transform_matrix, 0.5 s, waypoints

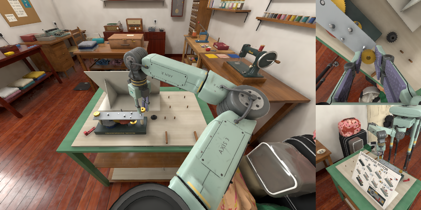R 660 -4 920, 0 1 -100, 55 -83 -1, 26. Camera 239 -13 1315, 73 -12 -67, -16 -99 0
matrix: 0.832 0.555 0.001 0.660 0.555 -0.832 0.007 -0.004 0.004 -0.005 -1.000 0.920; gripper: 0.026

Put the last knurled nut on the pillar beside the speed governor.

matrix: 0.795 0.606 0.000 0.660 0.606 -0.795 0.004 0.008 0.003 -0.004 -1.000 0.914; gripper: 0.018
